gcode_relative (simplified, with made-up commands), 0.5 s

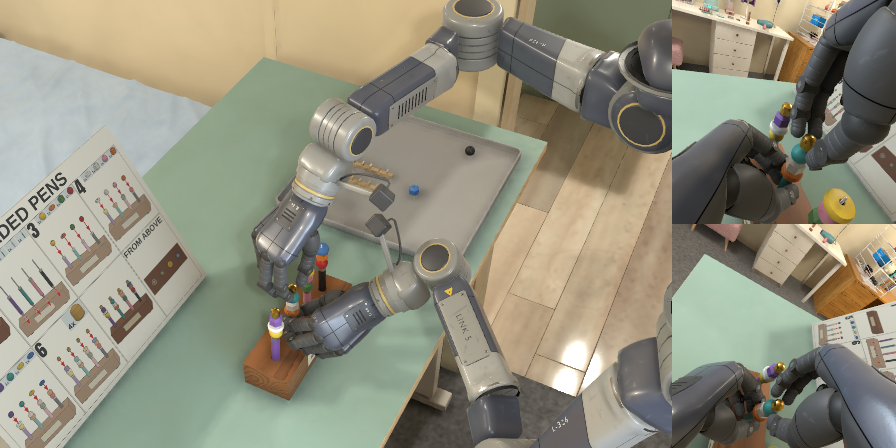R 556 -34 158, 0 -1 -100, 62 78 0, 16, tips 15 31 125, 24 63 126, 7 62 125, -10 41 66, -22 40 59. L 558 -33 86, 74 -36 -57, -43 -90 0, 5, tips 15 -38 124, 21 -56 125, 4 -59 124, -12 -54 122, -27 -55 109. Base. Camera 393 808 1111, 9 -71 -70, -99 -12 0

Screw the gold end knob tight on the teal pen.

T1 G91 G1 X0.2 Y0.0 Z-0.6 A0.2 B-0.1 C43.9 S16.1
T1 M100 (little) 0.9 -1.0 0.8
T2 G91 G1 X0.0 Y0.0 Z0.0 A0.0 B0.0 C0.0 S0.0
